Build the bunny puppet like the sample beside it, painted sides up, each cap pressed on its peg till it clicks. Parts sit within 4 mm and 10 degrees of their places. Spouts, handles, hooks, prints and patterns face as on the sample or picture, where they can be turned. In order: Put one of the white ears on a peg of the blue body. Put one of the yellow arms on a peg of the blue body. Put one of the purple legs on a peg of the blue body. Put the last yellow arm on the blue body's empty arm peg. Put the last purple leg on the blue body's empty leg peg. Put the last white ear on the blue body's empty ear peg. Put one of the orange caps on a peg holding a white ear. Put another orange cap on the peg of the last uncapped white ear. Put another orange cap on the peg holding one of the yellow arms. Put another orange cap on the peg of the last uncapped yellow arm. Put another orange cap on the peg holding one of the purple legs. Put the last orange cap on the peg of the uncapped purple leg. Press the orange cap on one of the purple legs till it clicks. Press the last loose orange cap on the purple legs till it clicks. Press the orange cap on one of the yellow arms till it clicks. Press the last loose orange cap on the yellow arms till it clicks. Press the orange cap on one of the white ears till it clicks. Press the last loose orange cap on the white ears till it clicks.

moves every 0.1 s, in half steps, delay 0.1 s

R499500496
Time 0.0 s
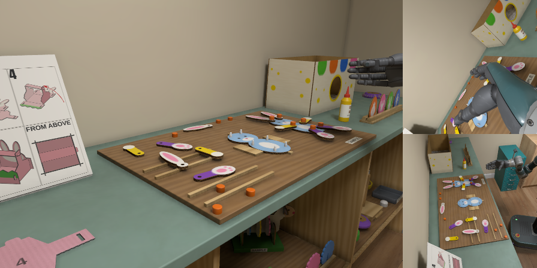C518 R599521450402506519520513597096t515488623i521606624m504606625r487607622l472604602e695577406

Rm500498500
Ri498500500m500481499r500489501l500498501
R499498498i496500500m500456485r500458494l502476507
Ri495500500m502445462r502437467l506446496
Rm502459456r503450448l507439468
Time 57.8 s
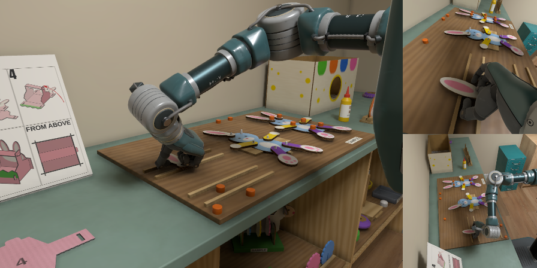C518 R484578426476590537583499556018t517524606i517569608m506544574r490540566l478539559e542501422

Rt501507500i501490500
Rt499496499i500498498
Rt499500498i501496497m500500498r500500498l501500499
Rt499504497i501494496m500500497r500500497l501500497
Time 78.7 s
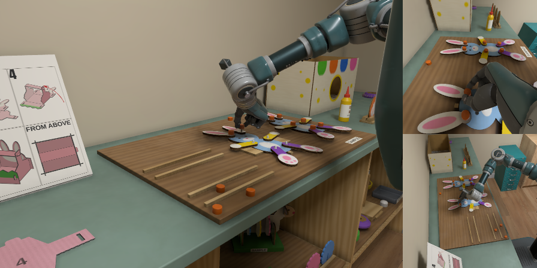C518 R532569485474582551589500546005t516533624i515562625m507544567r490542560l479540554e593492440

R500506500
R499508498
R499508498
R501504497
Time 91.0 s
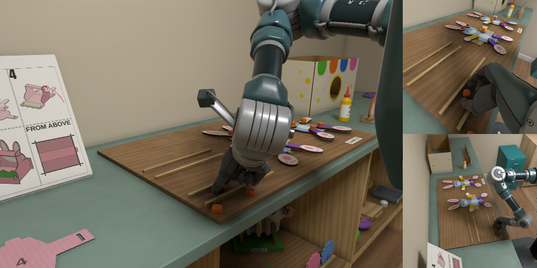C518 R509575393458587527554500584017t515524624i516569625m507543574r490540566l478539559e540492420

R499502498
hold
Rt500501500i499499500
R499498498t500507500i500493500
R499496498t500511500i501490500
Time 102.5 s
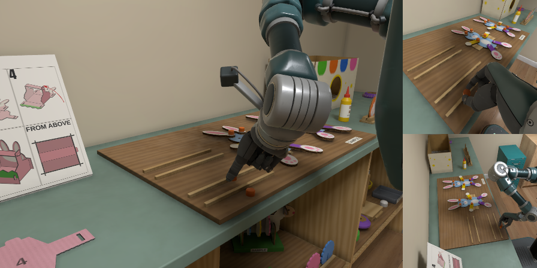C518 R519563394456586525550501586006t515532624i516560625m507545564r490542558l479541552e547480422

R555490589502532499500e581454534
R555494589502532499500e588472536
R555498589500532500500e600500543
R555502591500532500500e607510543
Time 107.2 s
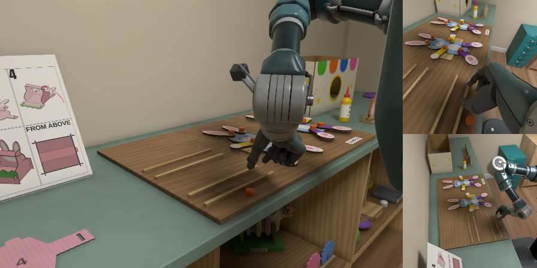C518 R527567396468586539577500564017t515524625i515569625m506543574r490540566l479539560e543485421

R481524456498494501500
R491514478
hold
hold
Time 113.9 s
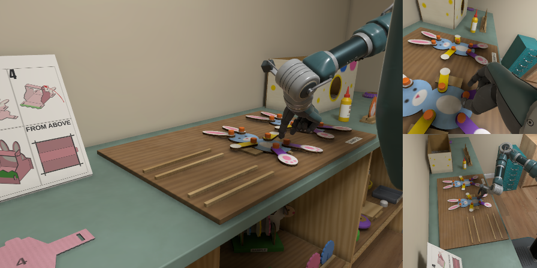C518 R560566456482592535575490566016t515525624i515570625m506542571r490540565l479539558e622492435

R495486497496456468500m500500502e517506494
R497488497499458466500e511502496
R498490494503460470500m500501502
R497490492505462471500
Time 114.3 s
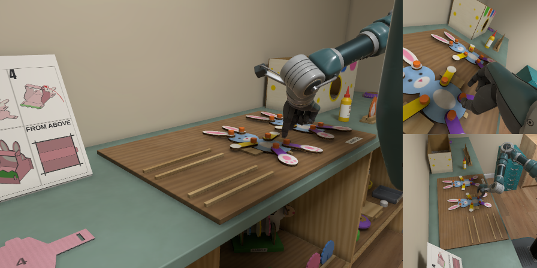C518 R560564456493595530550478583016t515525624i515570625m506542573r490540566l478539559e624491435

R497494491505470477500e506508498
R497498492506480485500e510516499
hold
R499500496501498497500
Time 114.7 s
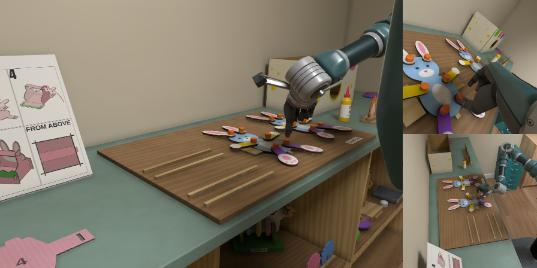C518 R559563455501595532530469590017t515525624i515570625m506543574r490540566l478539559e625493435

R499500496
hold
hold
Rt515505500i500508501m500500505r500500501
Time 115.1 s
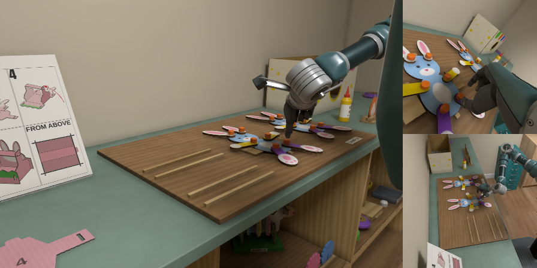C518 R559563454501595532530469590017t515525624i515570625m506543574r490540566l478539559e624493435

Rt539523493i501532498m498510532r500498515l501498505
Rt550543478i504558484m496553551r497523547l497507529
Rt536558462i508555478m498597529r493574548l487542544
Rt502559456i509537477m500597494r493604512l478577523
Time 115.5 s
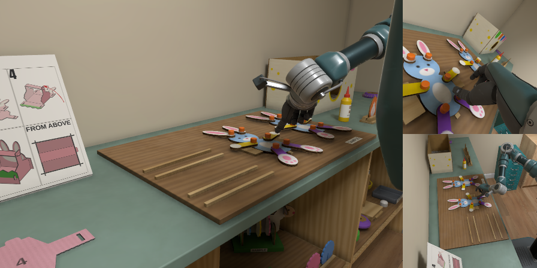C518 R559563454501595532530469590030t570565604i519624613m502594627r487564615l475547591e624493435

Rt487539470i508517485l484575496
Rt490515489i504505496m501511492r500526487l495535489
Rt500498502i499493507m500492506r500502498l500509493
Rt497485510i492462525m499455520r501476514l501495504
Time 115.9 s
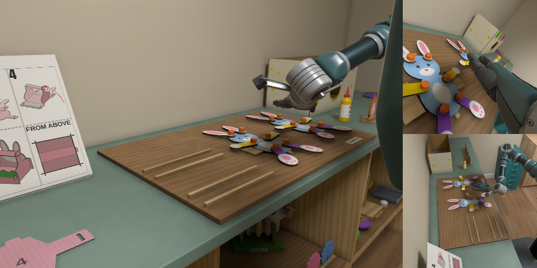C518 R559563454501595532530469590027t560601576i526640601m504647608r483638604l459615592e624493435

Rt487473512i491430526m500414500r504429509l506465512
Rt475461506i495421513m502410463r507407474l515430495
Rt469459495i499449501m503445454r506433452l516433467
Ri501476496r503474457l505461460
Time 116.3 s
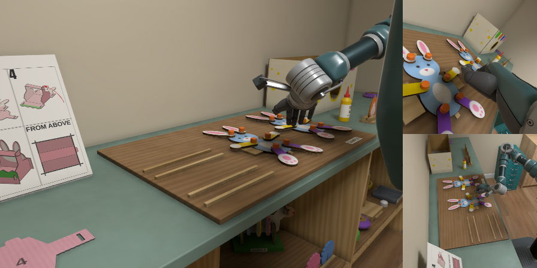C518 R559563454501595532530469590000t541569588i516563628m505550596r488550599l473560598e624493435

Rt486482496i500494499m501497491l504491475
Rt495494498i500497499m500499494r500499493l504499493
Rt497497498i500496499m500500495r500500496l502500495
R499506498l501501496
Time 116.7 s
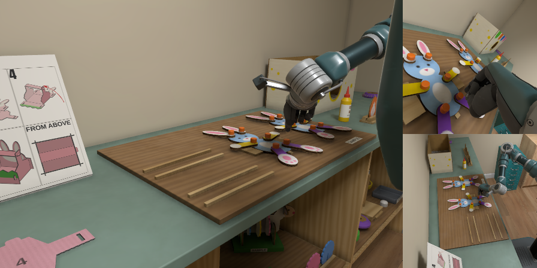C518 R559563454501595532530469590000t522545582i517550625m506543577r490540568l477538563e624493435

R499512498
R497516497
R497516497
R499518498
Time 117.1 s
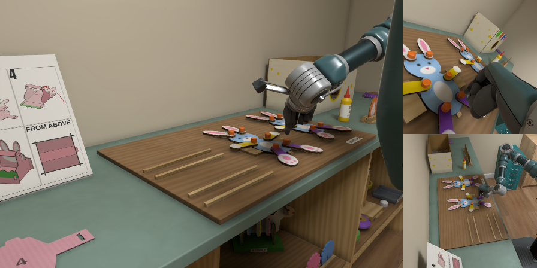C518 R559566454501595532530469590000t521544580i517548624m506544575r490540566l477539560e622494436

R499518498
R499516498
R499514496
R501518496
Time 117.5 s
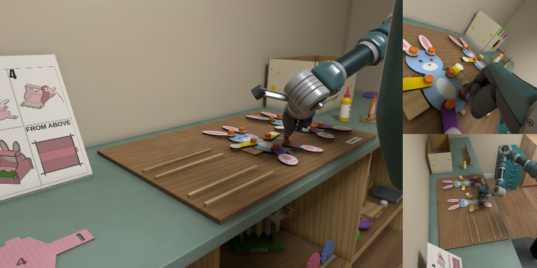C518 R559569455501594533530468590000t521544580i517548624m506544575r490540566l477539560e621495436

R501522497
hold
hold
hold
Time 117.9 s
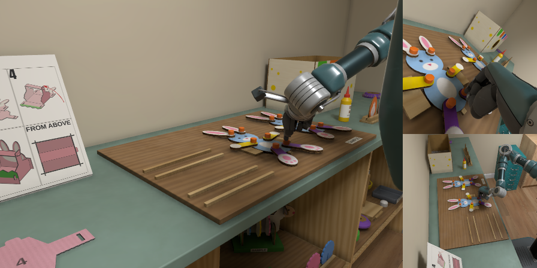C518 R559569454501594534530467590000t521544580i517549625m506544575r490540566l477539560e621495436

R502506499
R499492498
R491482490i500498499
R479476480
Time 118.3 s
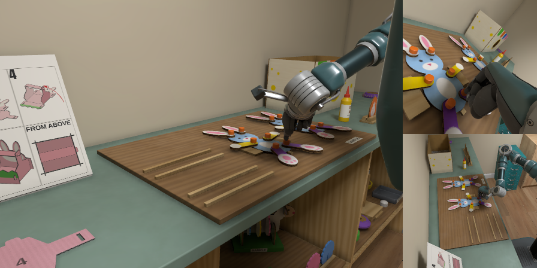C518 R558568454501595532530469590000t521544580i517547624m506544575r490540566l477539560e621495436

R465484465
R460494461
R466508467i500501501
R478518478
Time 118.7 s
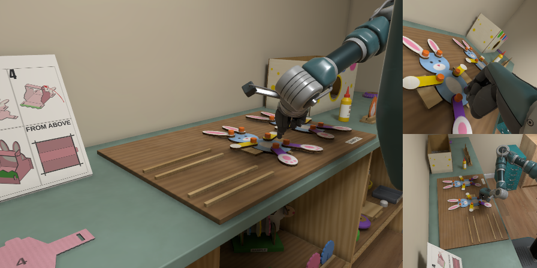C518 R551567447501595532530469590000t521544580i517547624m506544575r490540566l477539560e610494439

R490522489i500499500e477504506
R496518495i499500500
R499518496i499500500
R501522497i500499500
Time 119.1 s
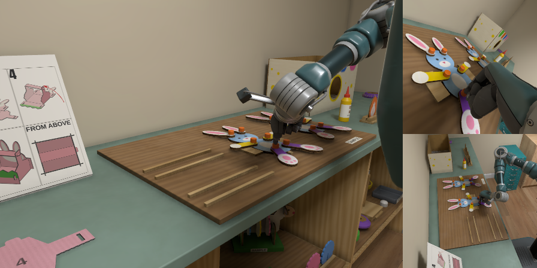C518 R549569446501594533530468590000t521544580i517549625m506544575r490540566l477539560e606495440

R502522499
hold
R503522501
Ri501497499
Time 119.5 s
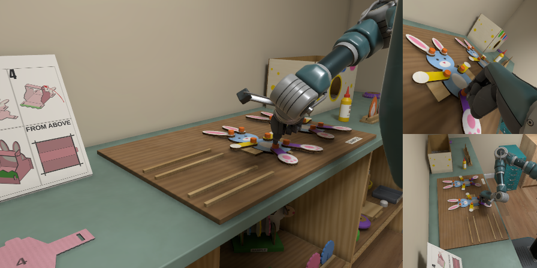C518 R549569446501594534530467590000t521544580i517550625m506544575r490540566l477539560e606495440

Ri501496499
R502524499
R502530499
R502532499i500497499
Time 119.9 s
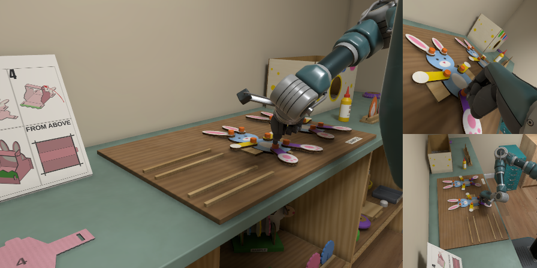C518 R549570446501594534530467589000t521544580i517548625m506544575r490540566l477539560e606496440

hold
Ri500498499
hold
Ri500496499
R502526499
R502516499
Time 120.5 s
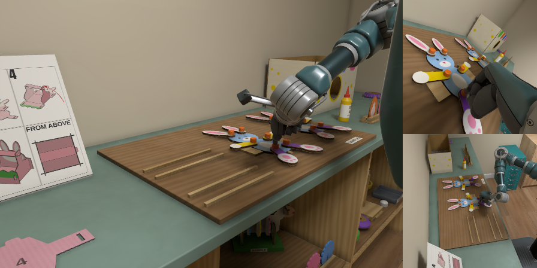C518 R549570446500594535530467589000t521544580i517548625m506544575r490540566l477539560e606496440

R502506499i500497499
R502496499
R493486504i500497499
R478478516
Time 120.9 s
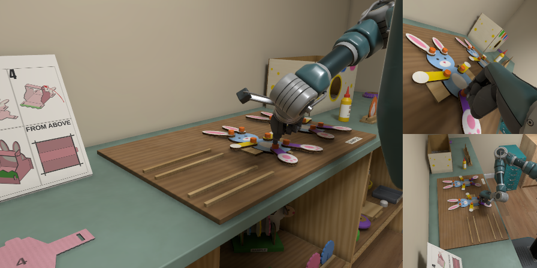C518 R549569447501595532530469590000t521544580i517547624m506544575r490540566l477539560e607495439

R463480527i500501500
R450488540
R451502542
R461514534
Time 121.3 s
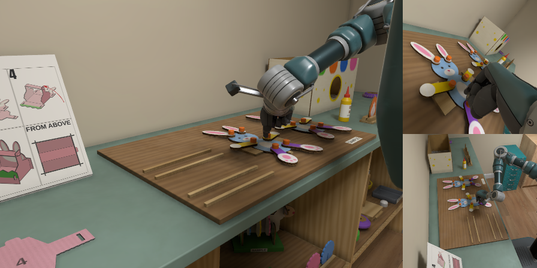C518 R541566454502595532530469590000t521544580i518545624m506544575r490540566l477539560e601493440

R475520519
R489520506
R497516499
R501518497
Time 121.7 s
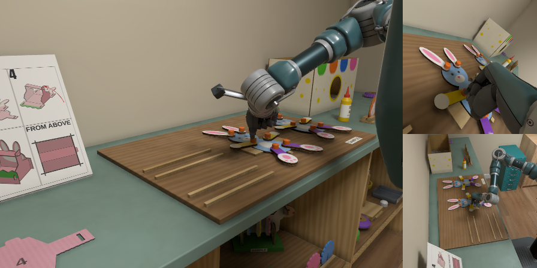C518 R536569458501594533530468590000t521544580i518546624m506544575r490540566l477539560e598494440

R502524499
R504530499
R504530499
R506532498i499503501
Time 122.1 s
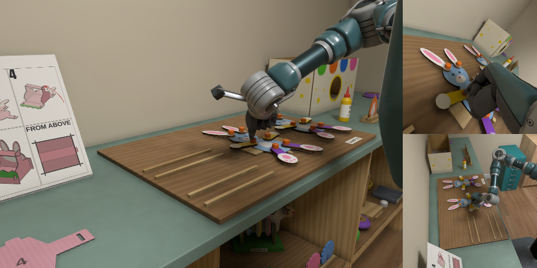C518 R536570458500594534530467590000t521544580i518545624m506544575r490540566l477539560e597495440

Ri499503501
Ri499504501
hold
Ri499504501
R506536500
R506542498
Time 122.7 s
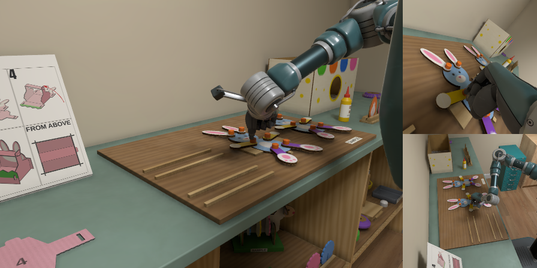C518 R536570458500594534530467590000t521544580i517546624m506544575r490540566l477539560e597495440

R506546498
R506550500i499505501
R506552500
hold
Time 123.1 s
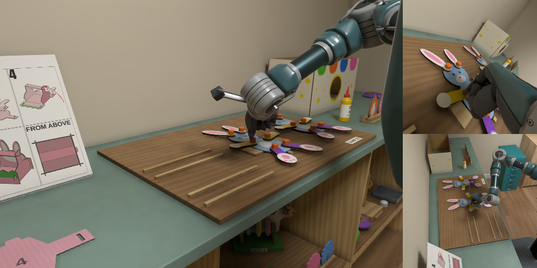C518 R535570457500593536530466589000t521544580i517547624m506544575r490540566l477539560e596496440

Ri499505501
Ri499505501
hold
R509542501
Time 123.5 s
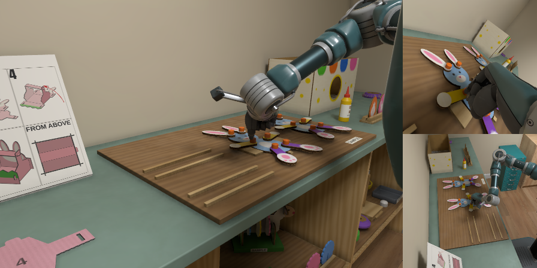C518 R535570457500593536530466589000t521544580i517548625m506544575r490540566l477539560e596496440

R509528503i499505501
R509512503
R509496503
R507488502
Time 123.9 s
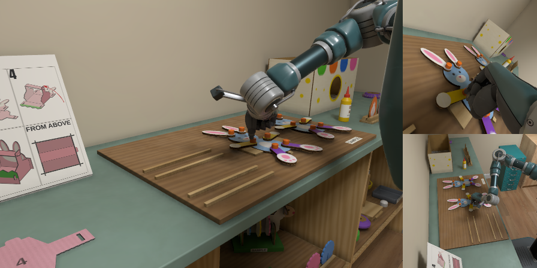C518 R536569458501594533529468590000t521544580i517547624m506544575r490540566l477539560e598495440

R504482501i499507501
R503484497i500503501
R501490497i500499500
hold
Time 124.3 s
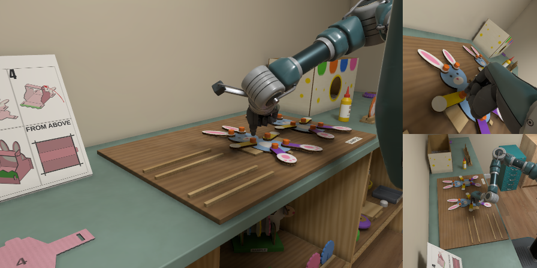C518 R537567459501595532530469590000t521544580i517550625m506544575r490540566l477539560e600493440

hold
hold
R513500506
R528500520e535492497
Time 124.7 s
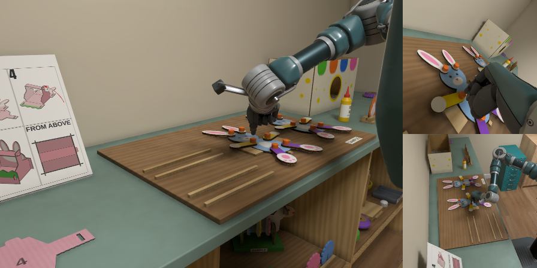C518 R537567459501595532530469590000t521544580i517548625m506544575r490540566l477539560e601493440

R543498534
R549498539
R545508534
R531516523
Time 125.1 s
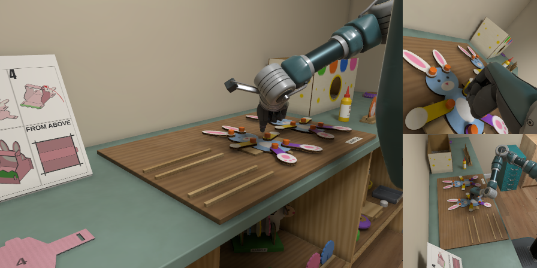C518 R547567467501595532530469590000t521544580i517548625m506544575r490540566l477539560e612493438

R516520511
R505520503
R501522497
R501528497
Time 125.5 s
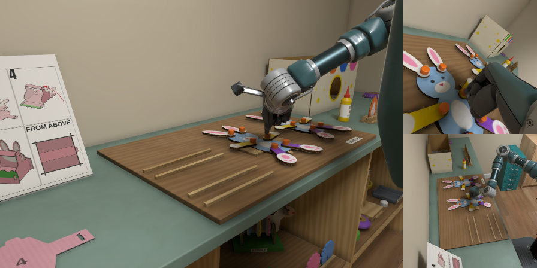C518 R549569469501594533530468590000t521544580i517547624m506544575r490540566l477539560e613494438

R502532499
R500538500
hold
R503538501
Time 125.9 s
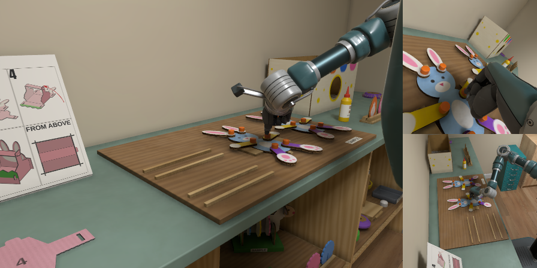C518 R549570469501594535530467589000t521544580i517548624m506544575r490540566l477539560e613494438

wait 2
R503528501
R503516501
R501504502
R498494501
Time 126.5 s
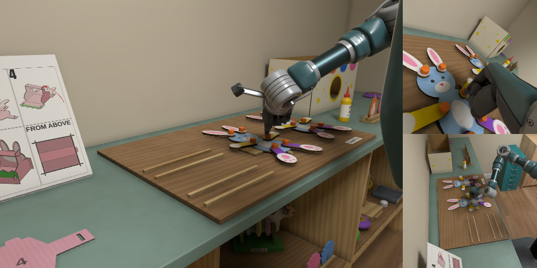C518 R549569469501594533530468590000t521544580i517547624m506544575r490540566l477539560e614494438

R486484509
R473478520i500502501
R459482530i500501500
R452492541i500499500
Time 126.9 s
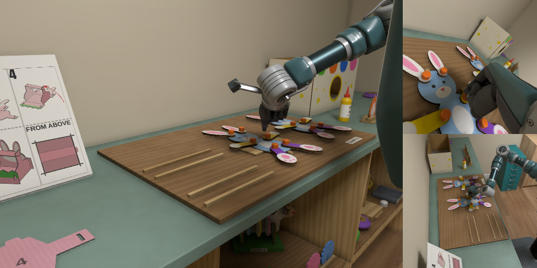C518 R544566474501595532530469590000t521544580i517548624m506544575r490540566l477539560e610493439

R448496547
R449500544e447496505
R459508535
R470516525
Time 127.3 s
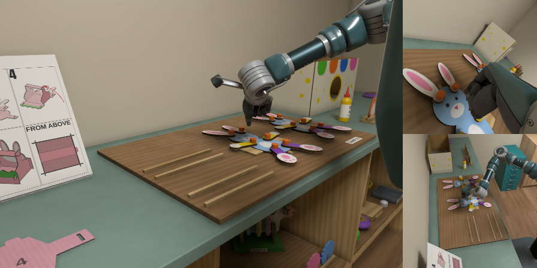C518 R535567482502595532530469590000t521544580i517547624m506544575r490540566l477539560e600492440

R487520511
R496518501
R499518496
R499524498
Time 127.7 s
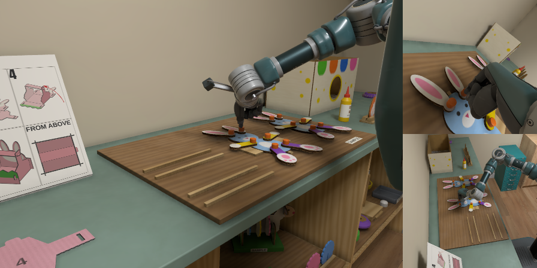C518 R532569485501594533530468590000t521544580i517548625m506544575r490540566l477539560e597494440

R501530497
R501534497
R502534499
R502534499
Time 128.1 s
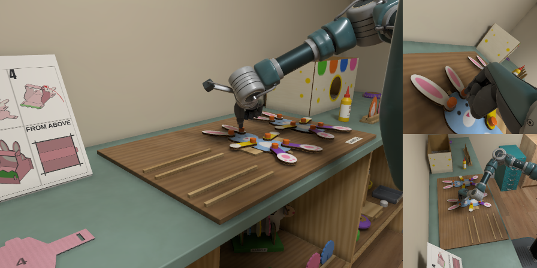C518 R532569485501594534530467589000t521544580i517548625m506544575r490540566l477539560e596494440

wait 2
R500524500
R500514500
R500502500
R497492497
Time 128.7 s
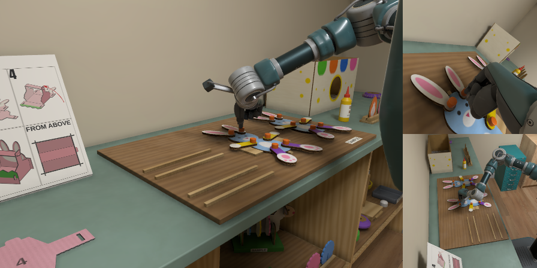C518 R532569485501594533530468590000t521544580i517547624m506544575r490540566l477539560e597494440

R481484481
R465478463
R458492455
R462512462
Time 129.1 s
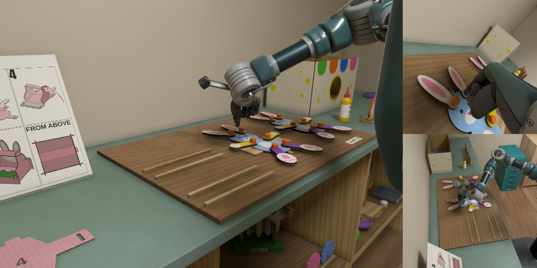C518 R527567481501595532530469590000t521544580i517547624m506544575r490540566l477539560e592493440

R478522478
R493520492
R501520496
R503526497
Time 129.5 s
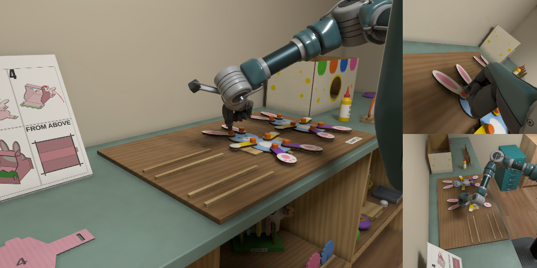C518 R523569477501594533530468590000t521544580i517548625m506544575r490540566l477539560e588494440

R504534499
R504538499
R504538499
hold
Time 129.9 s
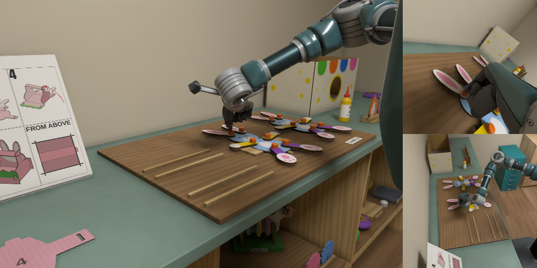C518 R523569477500594535530467589000t521544580i517550625m506544575r490540566l477539560e588495440

Ri501497499
hold
R504536501i501496499
R503526501
R503514501i501495498
R503502501i500496499
